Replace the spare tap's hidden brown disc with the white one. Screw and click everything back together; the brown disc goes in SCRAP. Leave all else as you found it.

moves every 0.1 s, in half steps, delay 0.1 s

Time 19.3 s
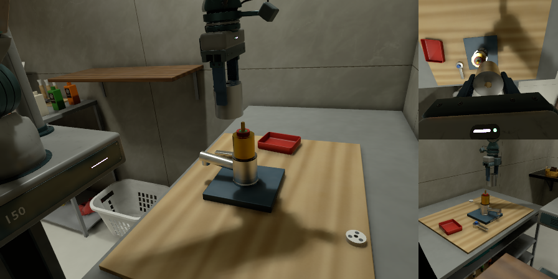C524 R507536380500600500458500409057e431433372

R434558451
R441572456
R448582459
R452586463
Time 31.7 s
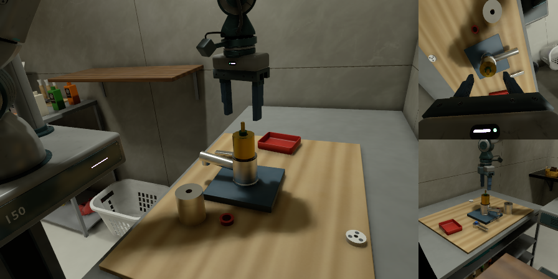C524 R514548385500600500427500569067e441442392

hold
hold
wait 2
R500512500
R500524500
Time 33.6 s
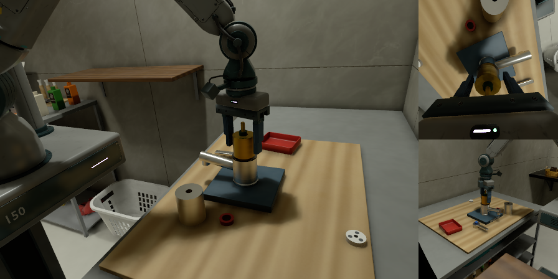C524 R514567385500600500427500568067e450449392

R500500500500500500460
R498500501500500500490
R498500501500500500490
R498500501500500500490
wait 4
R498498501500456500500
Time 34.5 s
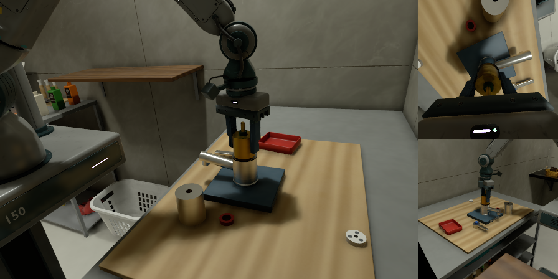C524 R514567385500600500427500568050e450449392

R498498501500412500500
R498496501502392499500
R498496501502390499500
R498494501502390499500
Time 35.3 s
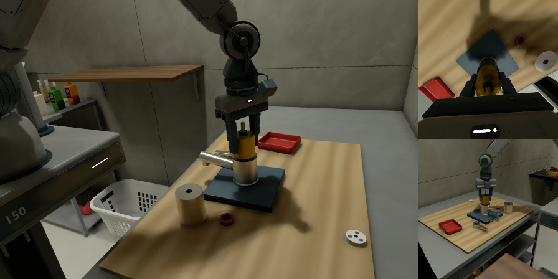C524 R514567385500600499416500446050e451448380

R497494502503390501500
R497494502502390499500
R496494500502392499500
R496494500503392501500
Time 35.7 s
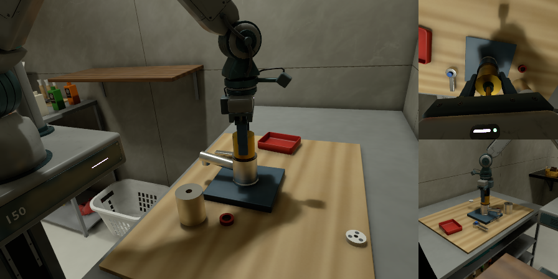C524 R514567385500600499490499400050e452448372

R496494500503392501500
R496492500503392501500
R496492500503392501500
R497492499503390501500
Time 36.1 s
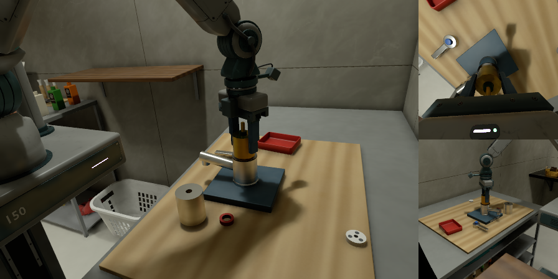C524 R514567385500600499565499424050e453449364

R497492499503390501500
R497492499503392501500
R497492499503392501500
R497492499503392501500e505518450
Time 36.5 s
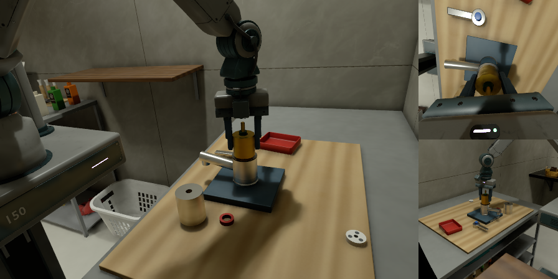C524 R514567386500600499599500484050e454451356

R499492498500392500500e505520450
R499492498500392500500e503520454
R499492498502392499500e503520459
R499492498502392499500
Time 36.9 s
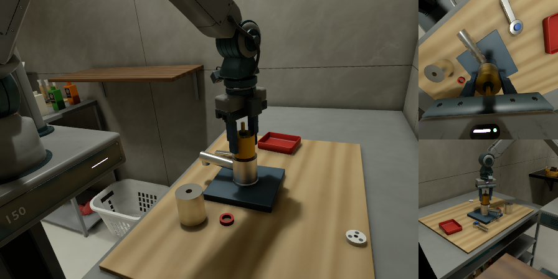C524 R514567386500600499579500561050e456456347

R499492498502400499500
R499492498502438499500
R499492498500478500500
hold
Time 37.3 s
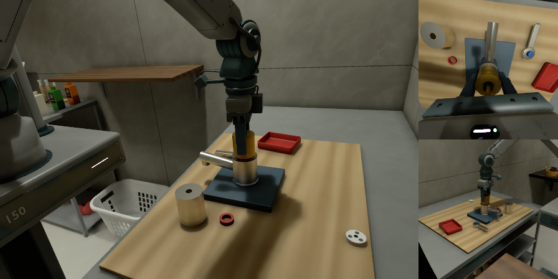C524 R514567385500600499523501597050e457460340

hold
R499498498500500500500
hold
hold
hold
R500500500
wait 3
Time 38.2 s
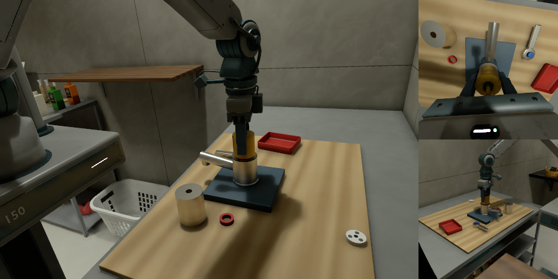C524 R514567385500600499523501597050e457460340

R499500498500500500511
hold
hold
hold
hold
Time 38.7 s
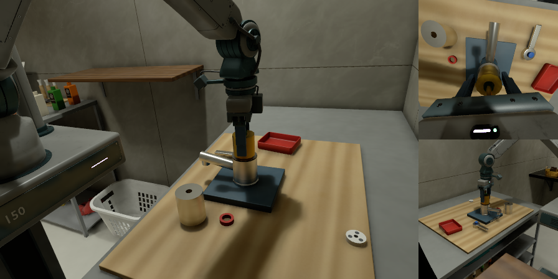C524 R514568385500600499523501597061e457460340

R500498500500528500500
R500494500501572502500
R501494502500600500500
R500498500500606500500
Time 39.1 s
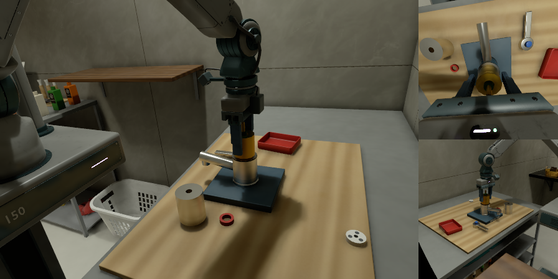C524 R514567385500600500555500584061e456458342

R498502501500606500500
R500502500500608500500
R500500500500608500500
R500500500500606500500
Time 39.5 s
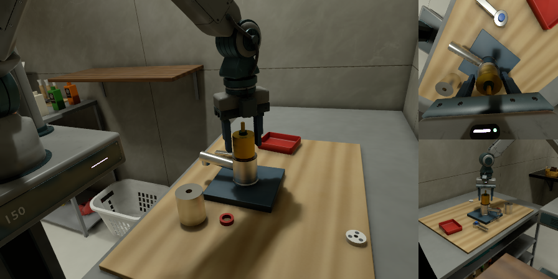C524 R514567385500600500596500528061e455453351

R500500500499606503500
R500500500499606503500
R500500500500606500500
R498500501500606500500
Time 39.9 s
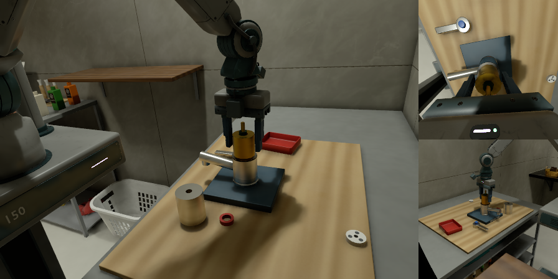C524 R514567385500600500581500442061e454450359

R500500500500606500500
R500500500498608501500
R499498498498608501500
R500498500500606500500
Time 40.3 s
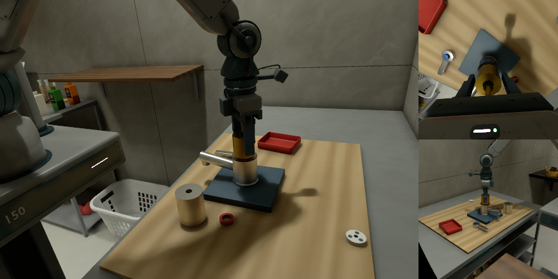C524 R514567385500600500514500401061e453448368

R500500500500606500500
R500502500500606500500
R500500500500606500500
R499500498500606500500
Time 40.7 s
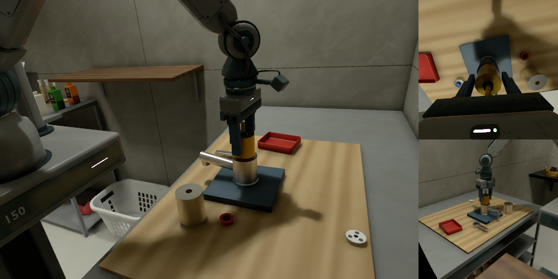C524 R514567385500600500439500421061e452447376

R499500498500606500500e499500529
R498500501501608502500
R500500500501608502500
R500500500498606501500
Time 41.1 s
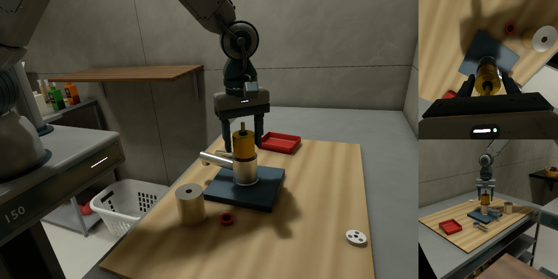C524 R514567385500600501400500490061e451447383

R500500500498606501500
R500500500500606500500
R500500500500578500500
R500500500500536500500
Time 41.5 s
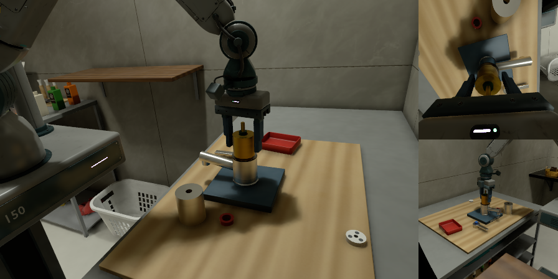C524 R514567385500600500418500557061e450448391

hold
hold
R499500498500498500460
R500500500500498500460
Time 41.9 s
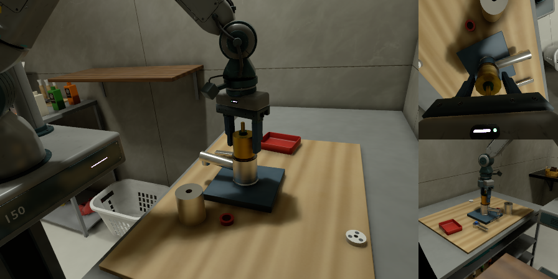C524 R514567385500600500428500569061e450449393

R500498500500500500460
R498498501500500500490
R500498500500500500490
R500498500500500500490
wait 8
R498496501500454500500
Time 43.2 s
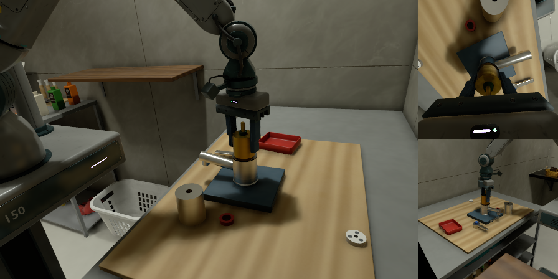C524 R514567385500600500427500569050e450449393

R498496501500410500500
R498494501500394500500
R498494501500394500500
R498492501500392500500
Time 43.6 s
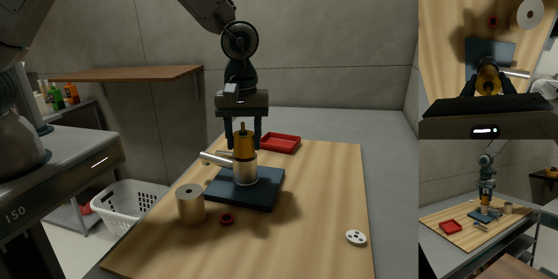C524 R514567385500600500403500523050e450448388

R498492501502392499500
R498492501502392499500
R498492501502392499500
R497492502502394499500
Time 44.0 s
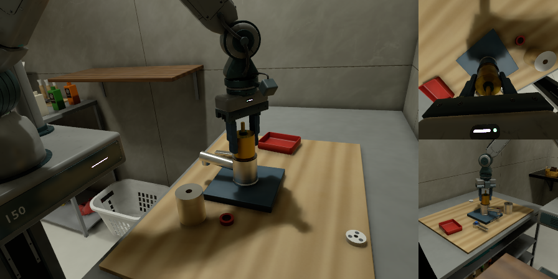C524 R514567385500600499422499437050e451447380

R497492502502394499500
R497492502502392499500
R497492502502392499500
R496492500502392499500
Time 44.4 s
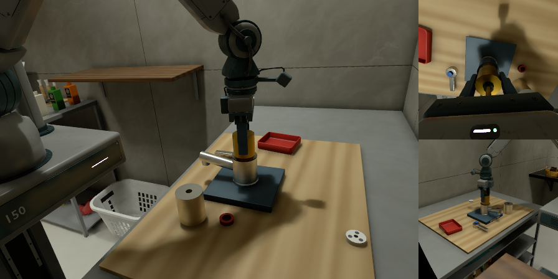C524 R514567385500600499481499402050e452447373

R496492500503392501500
R496492500503394501500
R496490500503394501500
R497490499503392501500
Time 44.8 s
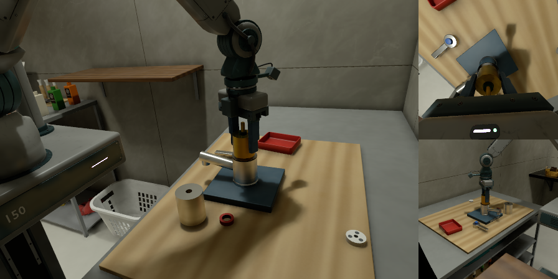C524 R514567385500600499558499418050e453449365

R497490499503392501500
R497490499503394501500e503514450
R497490499503394501500
R497490499503392501500
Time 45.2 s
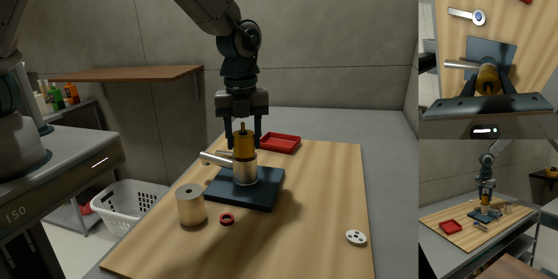C524 R514567386500600499600500495050e454451356

R497490499503392501500
R497490499500394500500
R499490498500394500500
R499490498502392499500
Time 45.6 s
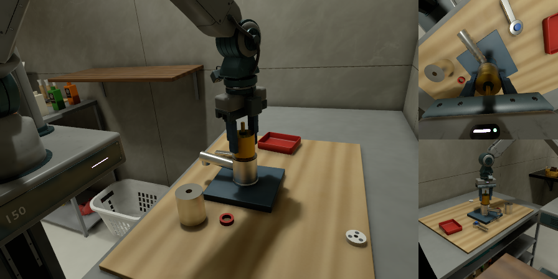C524 R514567386500600500573500568050e455455347

R499490498502400499500
R499490498502438499500
R500490500502478499500
hold
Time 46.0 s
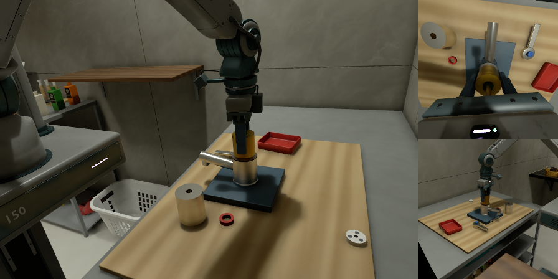C524 R514567385500600500523500597050e456459341

hold
R499498498500500500500
hold
hold
hold
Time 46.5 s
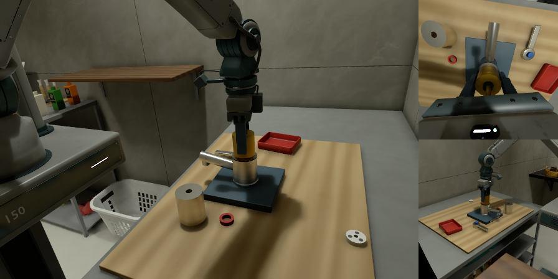C524 R514567385500600499522500597050e457460340

R500500500500500500500
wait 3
R499500498500500500511
hold
hold
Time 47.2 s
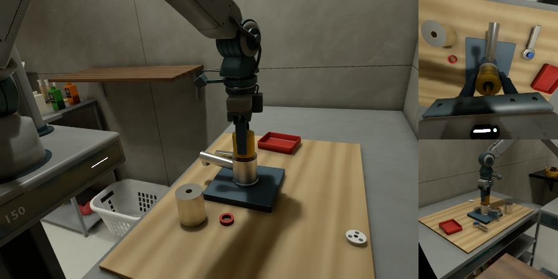C524 R514567385500600499522501598061e457460340

hold
R498500501500512500500
R498496501500552500500
R498492501501588502500
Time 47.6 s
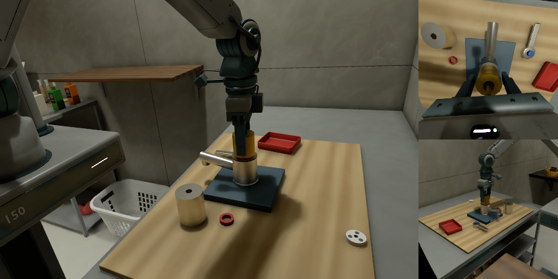C524 R514567385500600499525500597061e456459341

R500496500501604502500
R500500500500608500500
R500502500500608500500
R500502500498606501500
